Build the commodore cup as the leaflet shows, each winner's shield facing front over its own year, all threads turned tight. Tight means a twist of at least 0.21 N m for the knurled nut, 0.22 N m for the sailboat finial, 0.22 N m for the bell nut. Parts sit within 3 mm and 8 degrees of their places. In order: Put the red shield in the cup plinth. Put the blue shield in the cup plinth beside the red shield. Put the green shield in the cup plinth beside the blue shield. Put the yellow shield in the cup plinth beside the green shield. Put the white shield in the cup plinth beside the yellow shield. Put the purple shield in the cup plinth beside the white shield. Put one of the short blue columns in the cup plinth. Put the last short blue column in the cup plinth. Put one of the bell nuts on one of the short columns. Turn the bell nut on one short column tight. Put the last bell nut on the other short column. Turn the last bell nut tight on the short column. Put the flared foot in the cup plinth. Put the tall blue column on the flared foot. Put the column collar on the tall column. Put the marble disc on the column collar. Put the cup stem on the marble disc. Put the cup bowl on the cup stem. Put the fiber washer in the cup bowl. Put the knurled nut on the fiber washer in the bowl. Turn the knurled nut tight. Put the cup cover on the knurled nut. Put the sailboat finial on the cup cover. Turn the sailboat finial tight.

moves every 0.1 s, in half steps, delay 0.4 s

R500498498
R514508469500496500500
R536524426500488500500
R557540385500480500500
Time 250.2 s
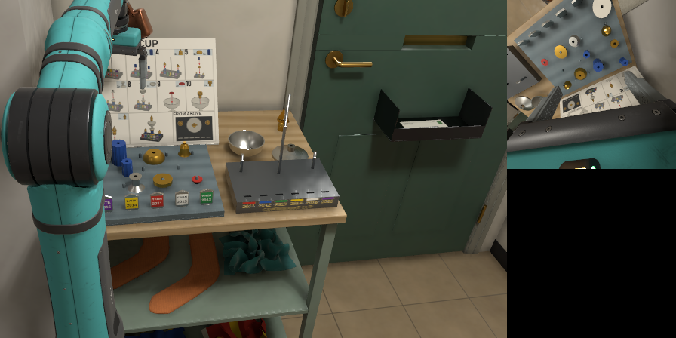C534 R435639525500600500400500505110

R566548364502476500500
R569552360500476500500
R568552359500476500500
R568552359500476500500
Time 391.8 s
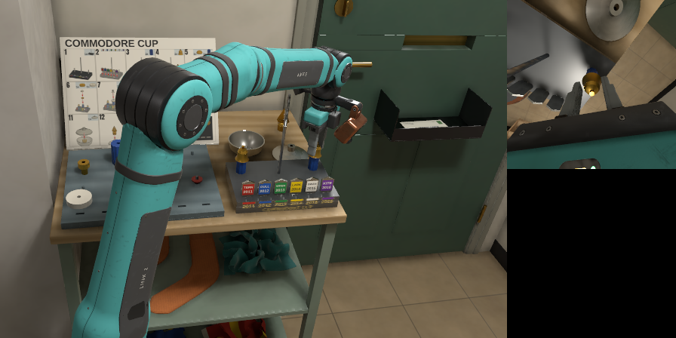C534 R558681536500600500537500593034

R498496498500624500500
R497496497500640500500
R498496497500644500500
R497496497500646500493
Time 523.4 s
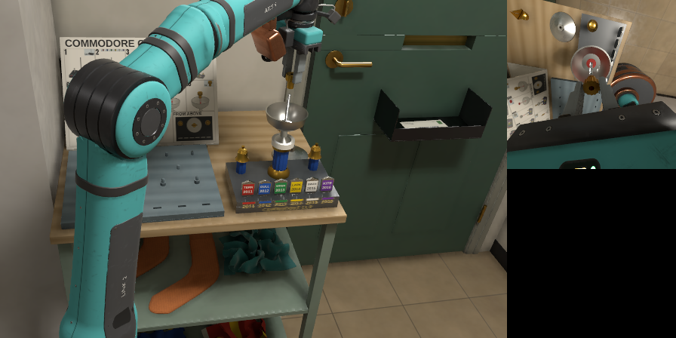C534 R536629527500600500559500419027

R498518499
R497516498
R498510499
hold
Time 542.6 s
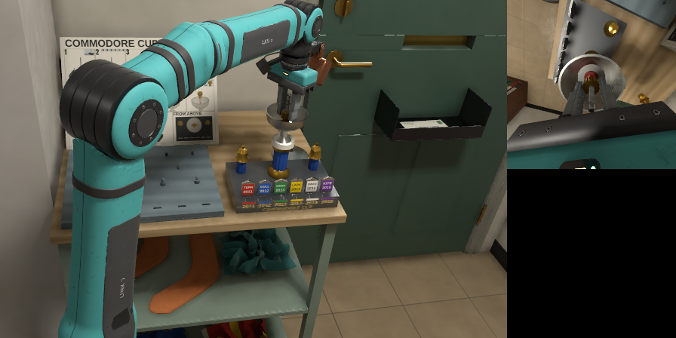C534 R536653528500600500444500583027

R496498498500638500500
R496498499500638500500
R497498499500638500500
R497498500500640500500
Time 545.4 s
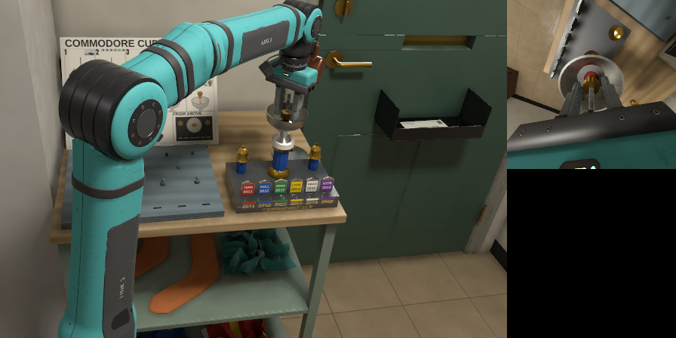C534 R535653528500600500409500541035

R499496498500362500500
R498496499500360500500
R498498499500360500500
R499498498500368500500
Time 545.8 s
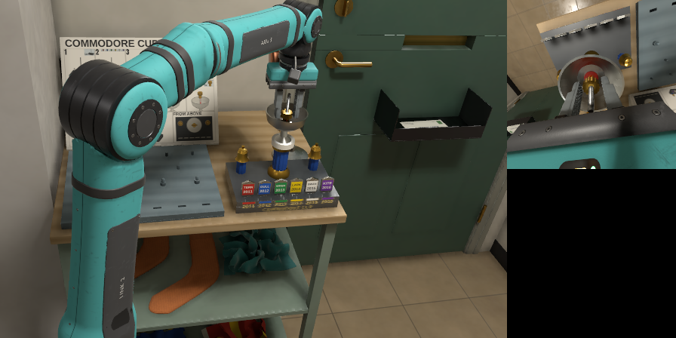C534 R535653528500600500407500462035

R499498498500406500500
R498498499500448500500
hold
hold
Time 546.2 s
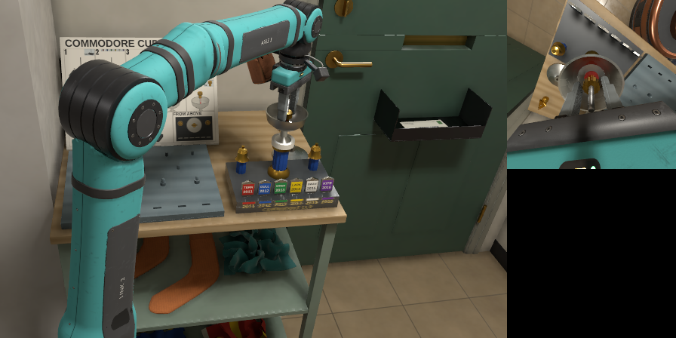C534 R535653528500600500462500407035

R498496498
hold
R498496498500524500493
R498498498500568500500
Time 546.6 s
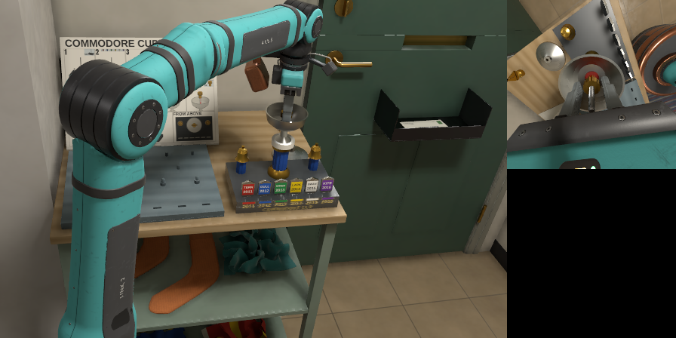C534 R535653528500600500494500400035

R498498498500608500493
R498498498500630500493
R497498499500636500500
R497498499500638500493
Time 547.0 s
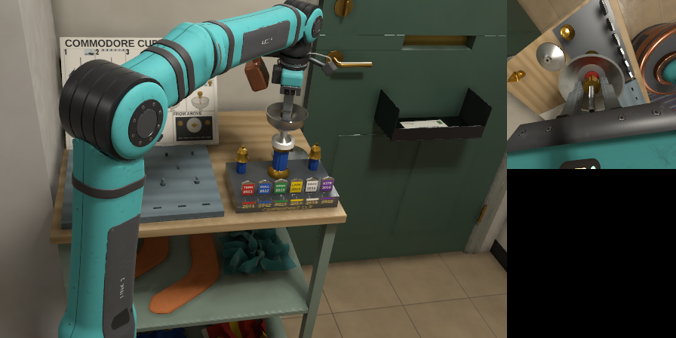C534 R536653528500600500482500402028

R499498499500640500504
R498498499500640500500
R498498499500640500500
R498498500500640500500
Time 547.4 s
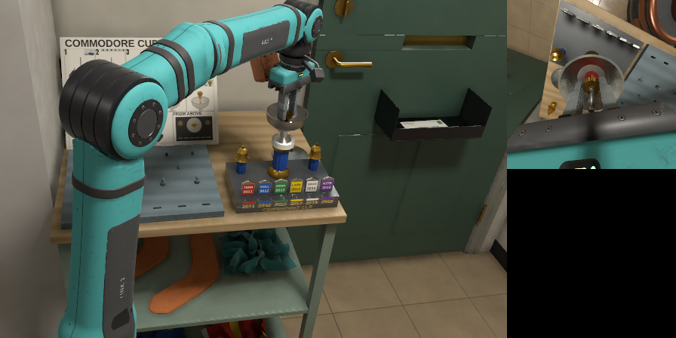C534 R536653528500600500419500441027

R498498498500638500500
R498498498500638500500
R497498499500638500500
R497498499500640500500
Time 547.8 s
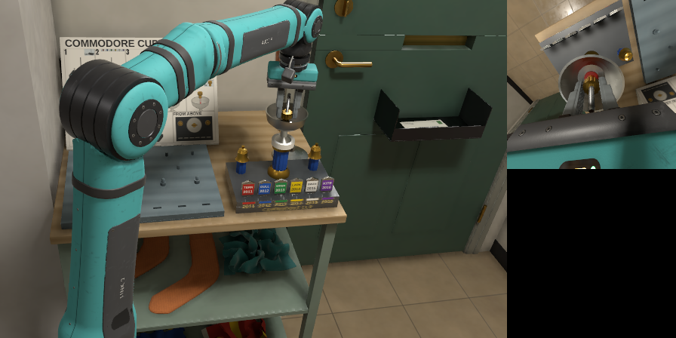C534 R536653528500600500402500518027

R496498499500640500500
R497498498500640500500
R496498498500640500500
R496498499500638500500
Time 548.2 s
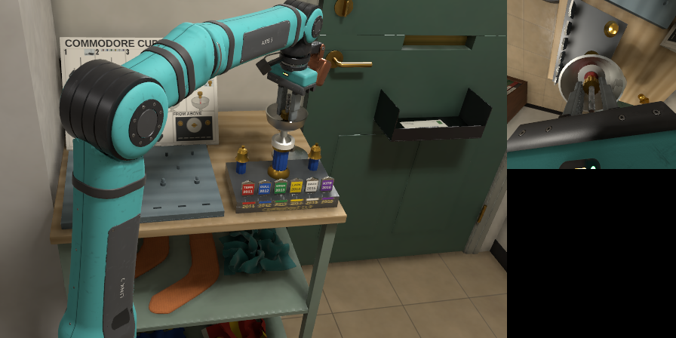C534 R536653528500600500444500583027

R498498498500638500500
R498498498500638500500
R497498499500640500500
R497498499500640500500
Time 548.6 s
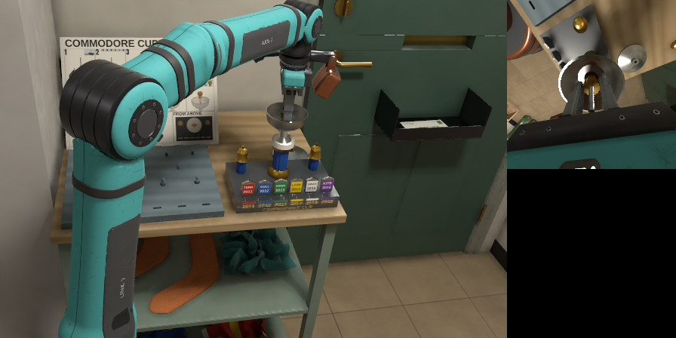C534 R536653528500600500520500598027

R497498500500640500500
R497498501500640500500
R498498499500616500500
R498498500500572500500
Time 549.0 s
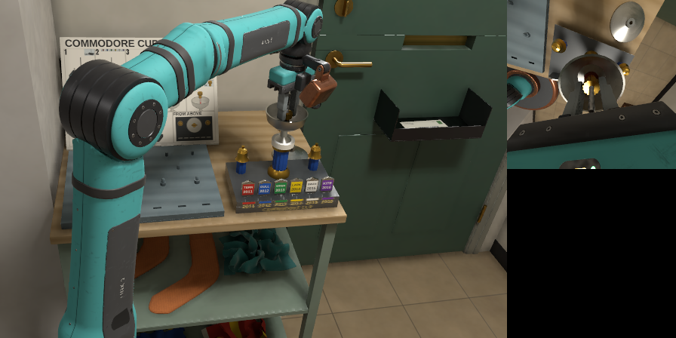C534 R536653528500600500584500554027

R498498500500508500510
R498498500500442500508
R498498498500394500500
R498496496500370500500
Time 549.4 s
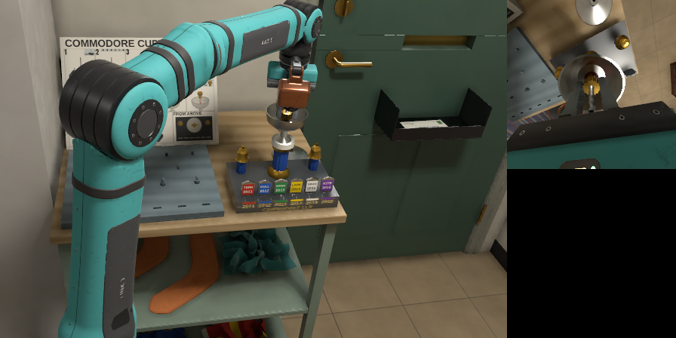C534 R536653527500600500599500489027

R496496497500364500500
R497496497500362500500
R498496499501360498500
R499498499501360499500
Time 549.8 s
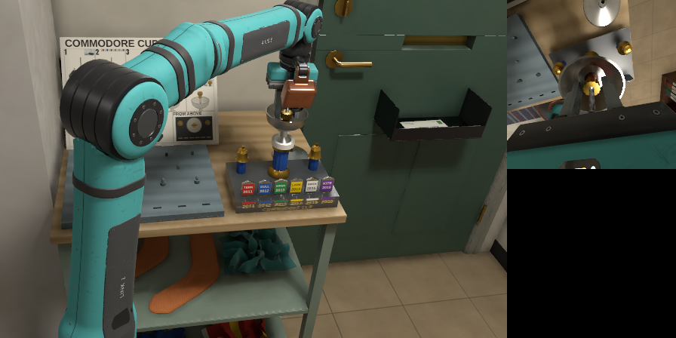C534 R536654528500600500595500532035

R499498498502360499500
R496498497500362500500
R497496497500362500500
R498496498500362500500
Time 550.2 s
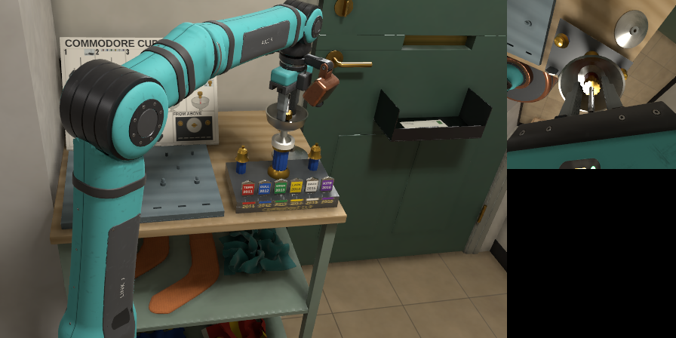C534 R536653528500600500543500590035

R498496498502360500500
R498498499502360501500
R498498499500360500500
R499498499501362499500
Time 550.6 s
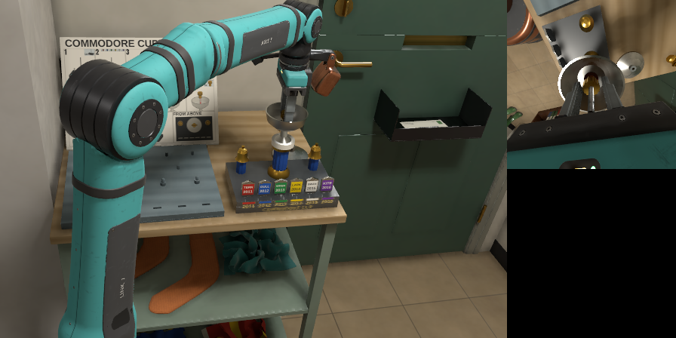C534 R535653528500600500465500594035

R498496497502362499500
R498496496500362500500
R497496497500360500500
R498498498500360500500
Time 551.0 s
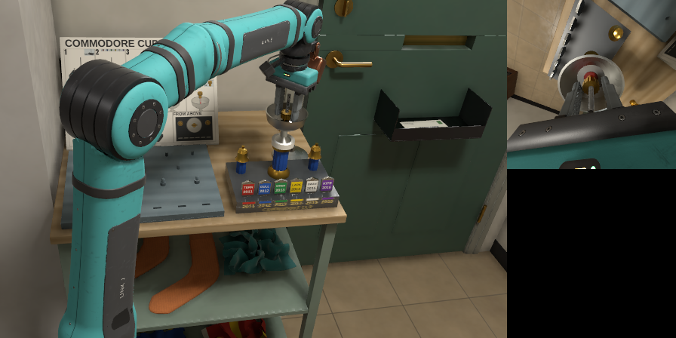C534 R536653528500600500408500540035

R498498500500360500500
R498498499500362500500
R498498499500362500500
R499496499500362500500
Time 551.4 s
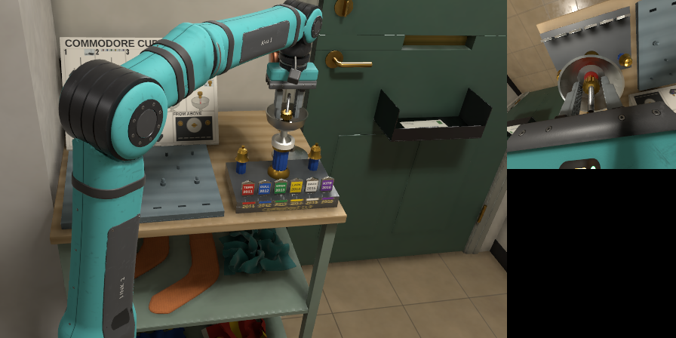C534 R535653528500600500407500462035

R498496497500384500500
R499496498500426500500
R498498498
hold
